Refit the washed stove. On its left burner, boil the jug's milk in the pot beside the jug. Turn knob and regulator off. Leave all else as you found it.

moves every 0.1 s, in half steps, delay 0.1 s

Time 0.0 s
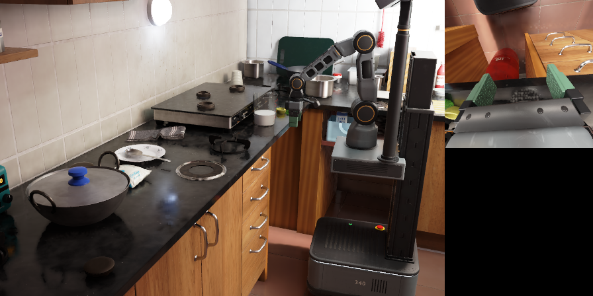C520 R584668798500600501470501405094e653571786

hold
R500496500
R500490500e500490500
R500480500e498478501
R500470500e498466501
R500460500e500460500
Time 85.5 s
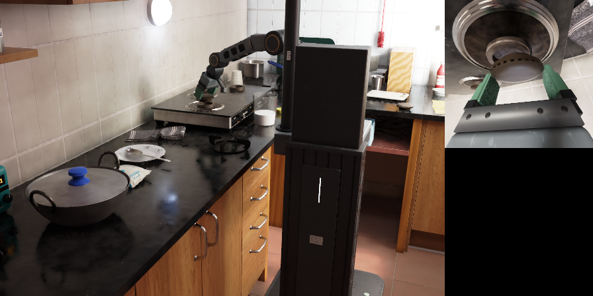C520 R477636805463588530437500422082e554565734

hold
hold
hold
R504502515
R505508527
R505516525
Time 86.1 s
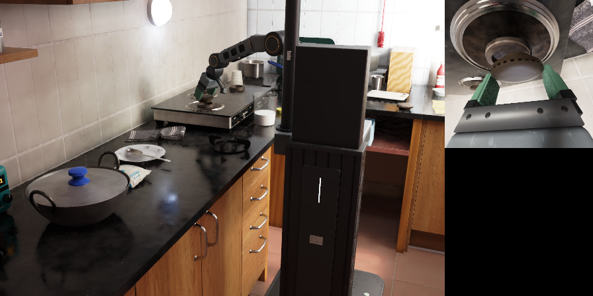C520 R477636806463588530438500422082e554566735

R504520515
R503520506
R500516502
hold
R500502498
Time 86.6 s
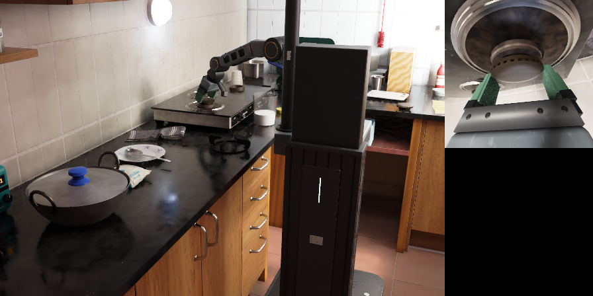C520 R478640810463588530438500422082e554572738

hold
hold
R500504500
R500510500500500500512
hold
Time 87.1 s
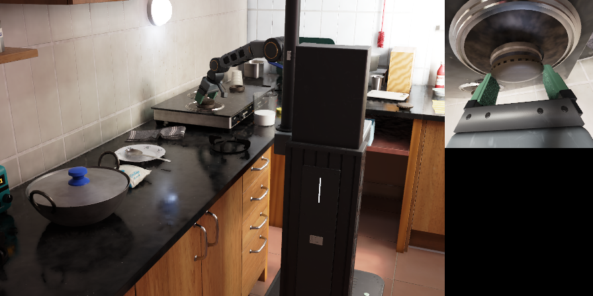C520 R478642809463588530438500422082e554572738

hold
hold
R502500500
hold
hold
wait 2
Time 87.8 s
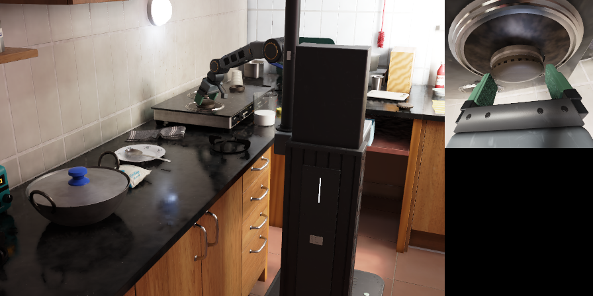C520 R478643810463588530438500422094e554573738

hold
R505476489501492496460
R513454477501482492460
R523460459502466486460
R533488444501454480500
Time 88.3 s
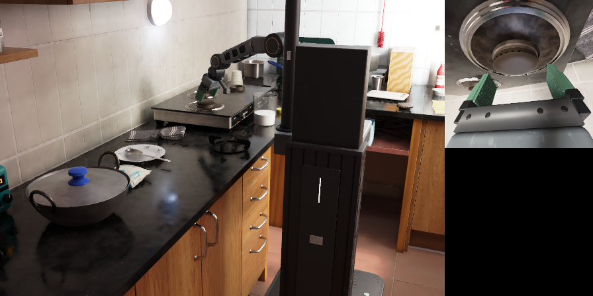C520 R480637806464589527446503416094e555567736

R536504438501448480500
R539510434500446482500
R539514432500444484460
R539516432498444484460
R538514426498444486464
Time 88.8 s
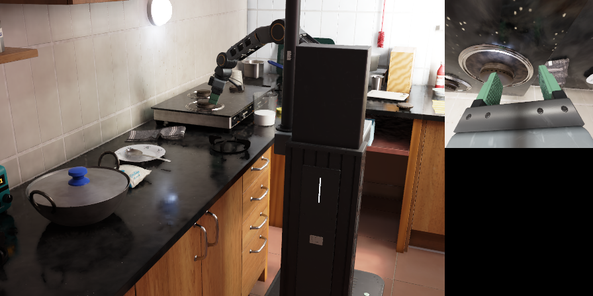C520 R490638788470595511494510401063e559554731

R539512418498442488500
R540508408495442491500
R541506404495444491500
R539508412495444493500
R540514424493442495500
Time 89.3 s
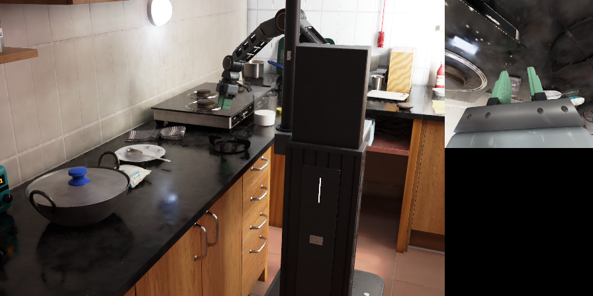C520 R500641765478597494547505412032e563543724

R545522435492442499500
R545526445492444501500
R545532451492446501500
R540538457492448503500
R530540468492462503500
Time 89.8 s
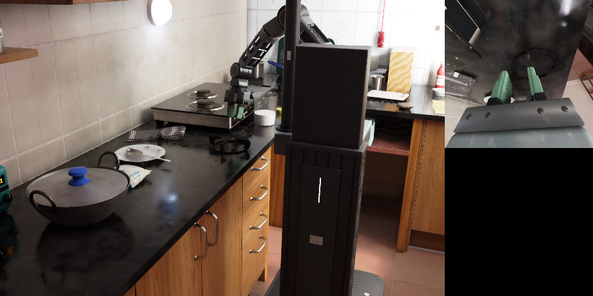C520 R512648749486596478585500448032e565540721

R519536480494478501500
R509522491498490500500
hold
hold
hold
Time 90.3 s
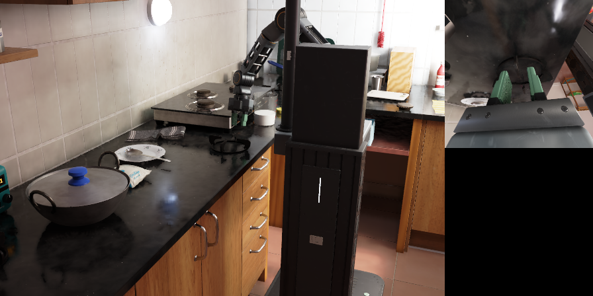C520 R516654745489596473592499462032e563542722

hold
R491512489
R484526480
R486536482
R493540489
R497536496
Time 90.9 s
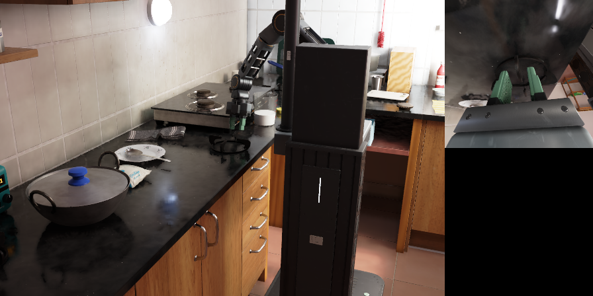C520 R513659742489596472592499462032e560545722

R498530498
R500516500
hold
hold
R500500500500500500468
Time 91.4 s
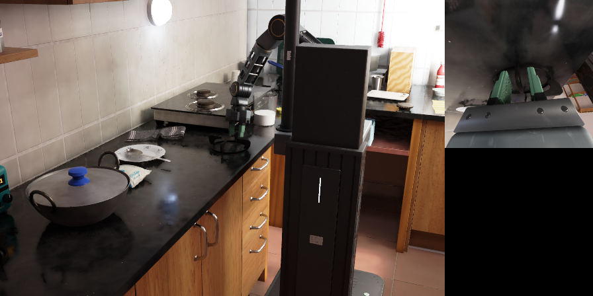C520 R513665741489596472592499461032e557549724

hold
hold
hold
hold
hold
hold
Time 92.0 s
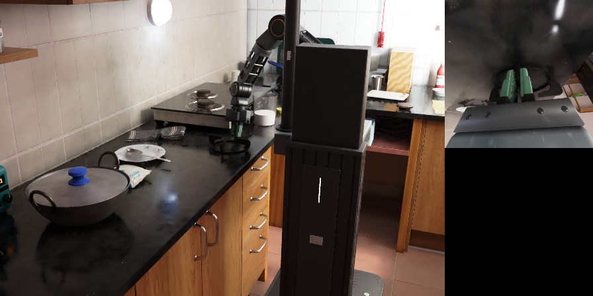C520 R513665741489596472592499461006e557549724

hold
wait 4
R502468500500500500500
R501436504500504500500
R495410520500522502500
R491404535498542502500
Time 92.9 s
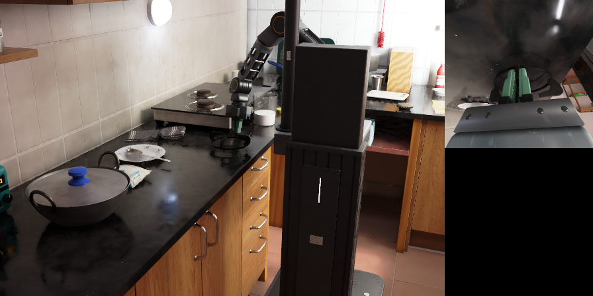C520 R513659742489596473592500460006e560545722

R490414545498552500500
R492434549498556500500
R491446551498556502500
R489450555500558502500
R488454559500558500500
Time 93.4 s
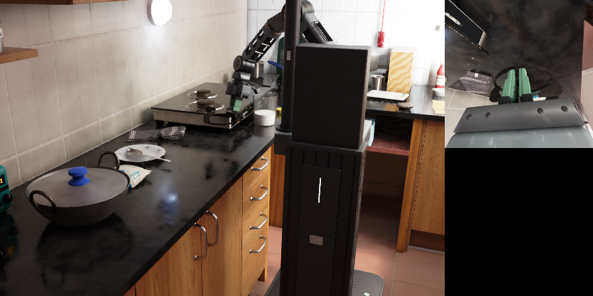C520 R511638754477596482563500422006e570535719

R487460567498558500500
R486470579498556502500
R482478590500556502500
R475484598500558502500
R471488601502558502500
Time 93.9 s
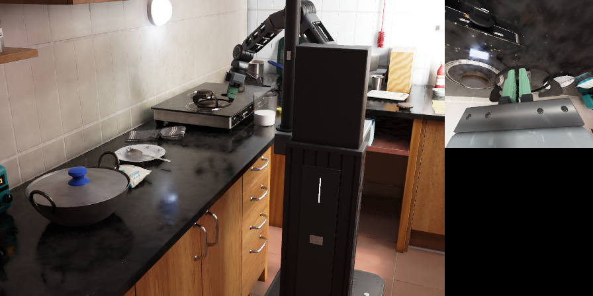C520 R507629774472596496512499401006e571537723

R467492597502556502500
R467498584502552502500
R476512559502536502500
R485524534501520504500
R494518515501510504500
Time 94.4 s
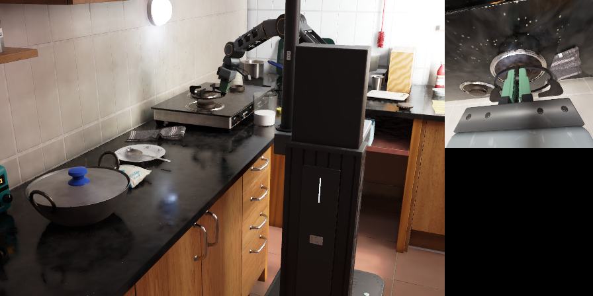C520 R499629798474596510464500407006e565550733

R498504504
hold
hold
hold
R490514503
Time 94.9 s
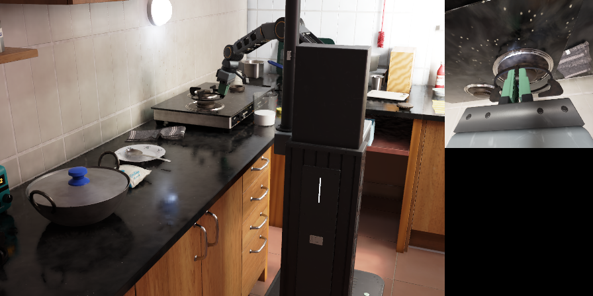C520 R499632800473596512459500409006e564552734

R479532505
R483542504
R496536501
R502526500
R500520500
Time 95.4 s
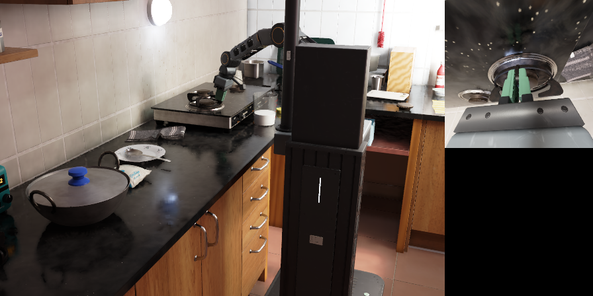C520 R496640800473596512460500409006e561558736

R500510500
hold
hold
R500504500498500500526
hold
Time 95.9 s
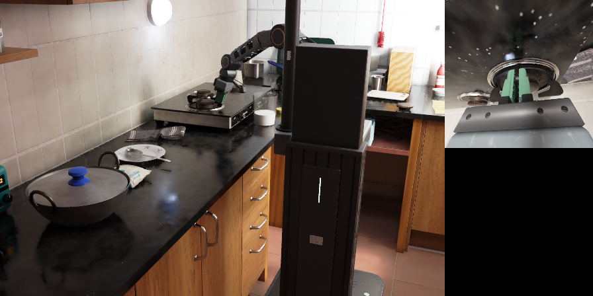C520 R496642800473596512460500408006e561559737

hold
hold
hold
hold
hold
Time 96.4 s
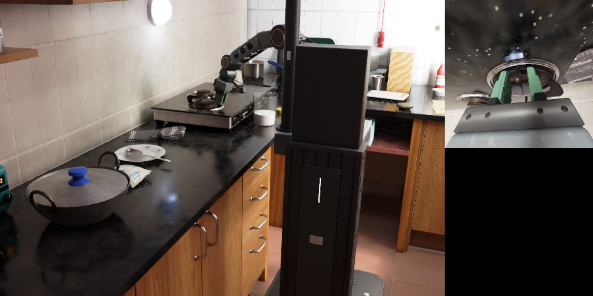C520 R495643800473596512460500408032e560560737

hold
R500464498
R495428491
R474412466500504498500
R455420444498506498500
R455438444500506498500
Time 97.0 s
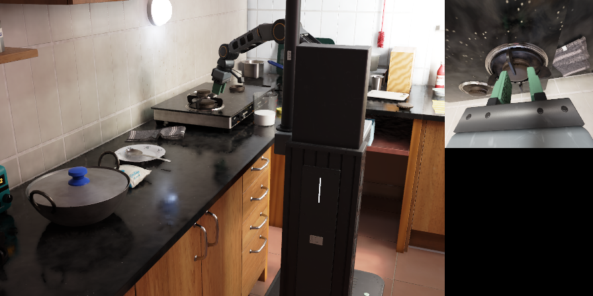C520 R492628796474596512458500409032e561554733

R467460457500506498500
R485482478
R495494493
hold
hold
B499500500
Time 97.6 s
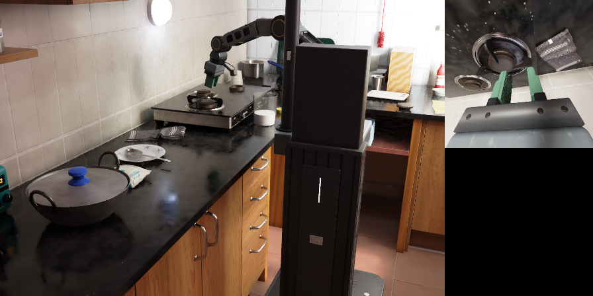C520 R486620788475596513455500411032e559550727

B495500500
B489500500
B483500500
B478500501
B472500501
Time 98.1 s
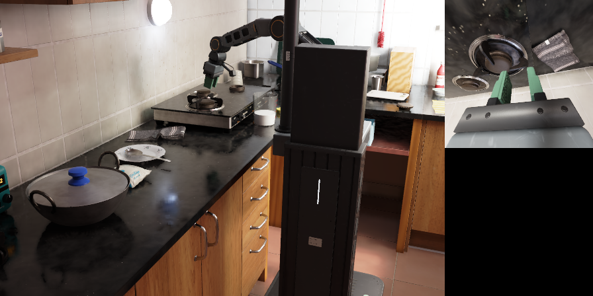C520 R484620784475596513455500411032e558550723

B467500501
B462500501
B457500501
B453500501
B448500500
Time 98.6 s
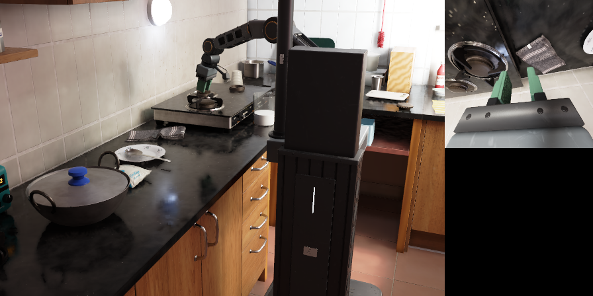C520 R476620767475596513455500411032e550550706

B444500500
B440500500
B438500500
B434500500
B432500500
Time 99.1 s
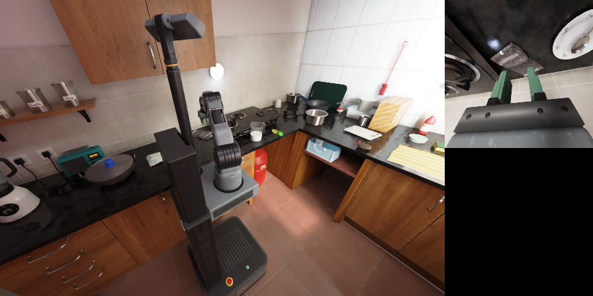C533 R453634551487596525411500454032e477564459

B432500500
B429500500
B428500500
B427500500
B427500500
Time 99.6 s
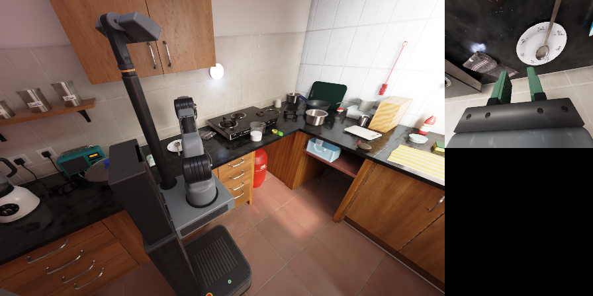C533 R420634531487596525411500454032e444564439

B426500499
B427500500
B430500500
B431500500
B432500499
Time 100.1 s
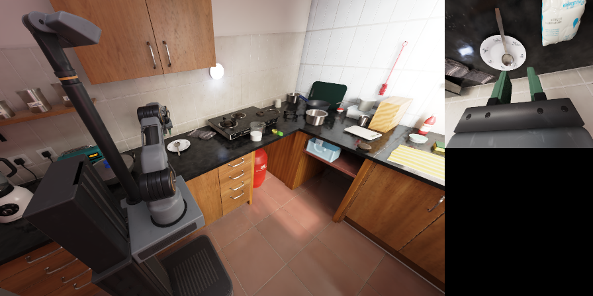C533 R385634511487596525411500454032e410564419

B435500500
B439500500
B441500500
B446500500
B450500500
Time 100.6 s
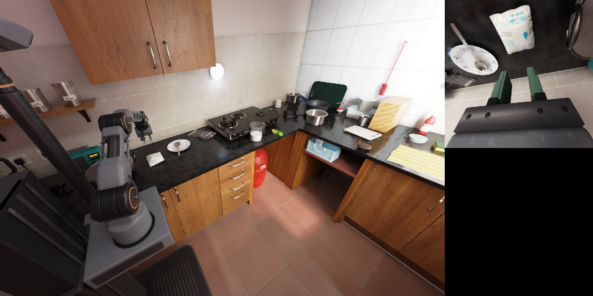C533 R358634495487596525411500454032e379564401

B454500500
B458500500
B463500500
B468500500
B473500500
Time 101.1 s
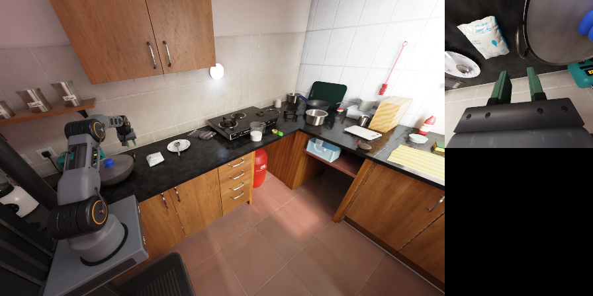C533 R334634481488596525411500454032e358564389

B479500500
B485500500
B490500499
B495500500
B491500508
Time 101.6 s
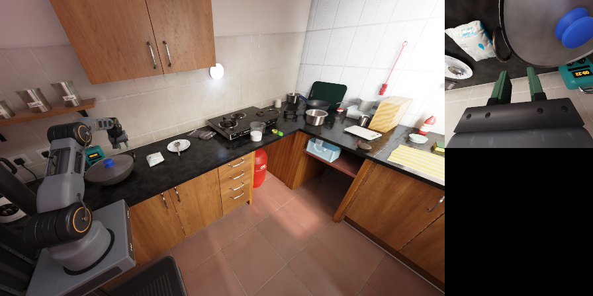C533 R325634476487596525411500454032e349564383

B478500524
R492498498 B463499541
R488498495 B454498552
B453498552
B459498543
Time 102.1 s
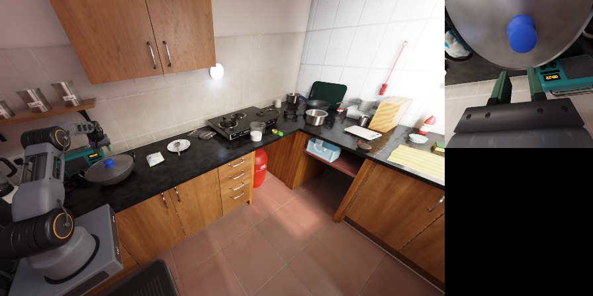C533 R294634464485596523417500444032e329564375

B472499529
B488500511
R510500505
hold
hold
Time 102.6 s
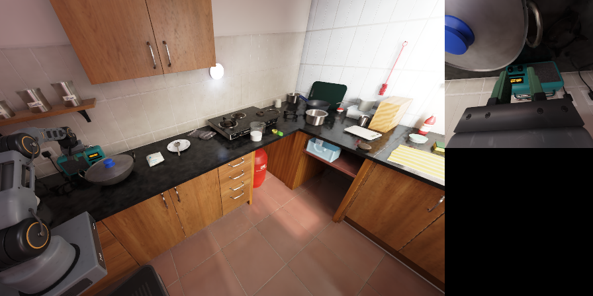C533 R271634451483596522422500437032e313564366

hold
hold
hold
hold
R476506482
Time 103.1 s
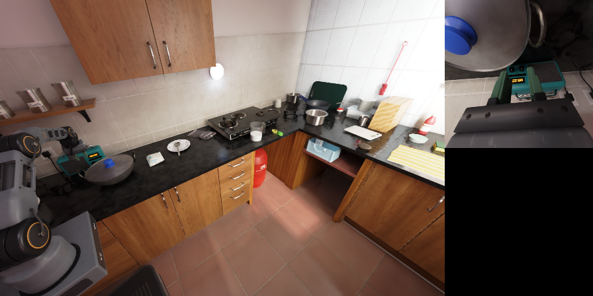C533 R271634451483596522422500437032e313564366

R449514463
R423518448
R413522441
R416534436500504500500
R423548432499508498500
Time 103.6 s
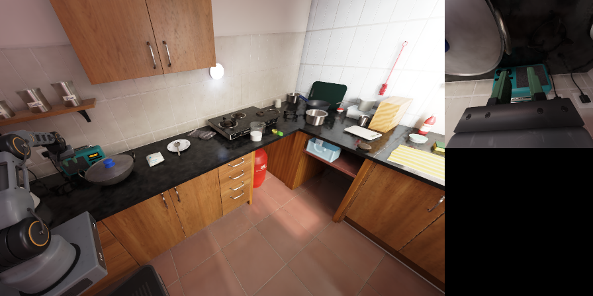C533 R256638441483596522422500437032e307563361

R436564434499510498500
R447578437500510500500
R455584441501510502500
R461584447501508504500
R475568466501504504500
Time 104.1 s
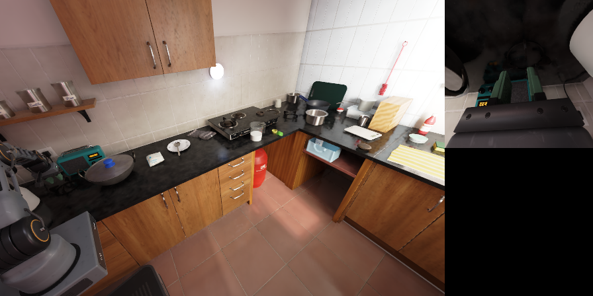C533 R239657424485596524417501445032e295567356

R488546483
R496524493
R497508497
hold
hold
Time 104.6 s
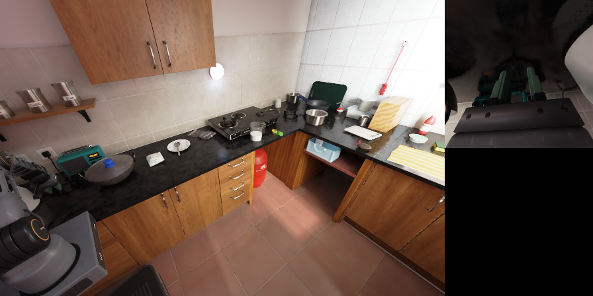C533 R235668419484596525416500446032e291572356

hold
R498510520500502500500
R495522537500504500500
R495534533500504500500
R496540522
R499538511
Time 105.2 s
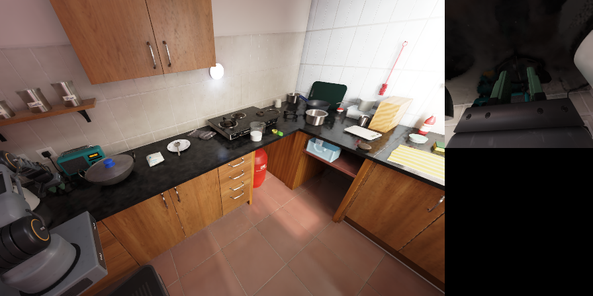C533 R234672424485596525415500448032e290579359

R499532504
R500518500
hold
hold
R500498500500500500468
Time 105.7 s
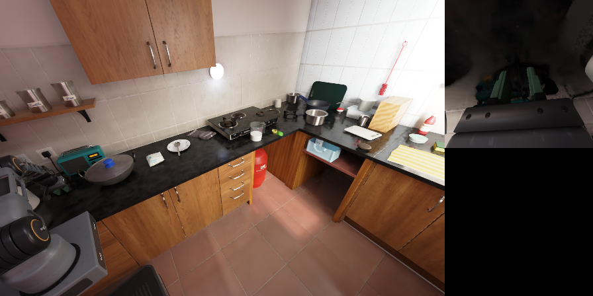C533 R234679426485596525415500448032e289584361

R500500500
hold
hold
hold
hold
hold
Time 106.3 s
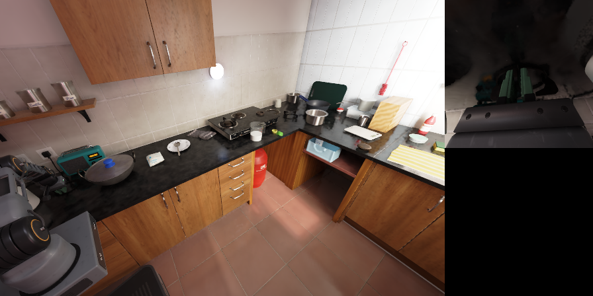C533 R234679426485596525415500448007e289584361

hold
hold
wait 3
R500470500
R502438499
R504404501
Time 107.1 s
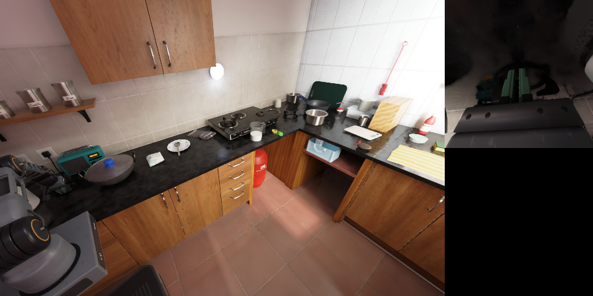C533 R234678425485596524415500448006e289583361

R510388497
R515382495
R522384495
R534388502502502501500
R549398510502504501500
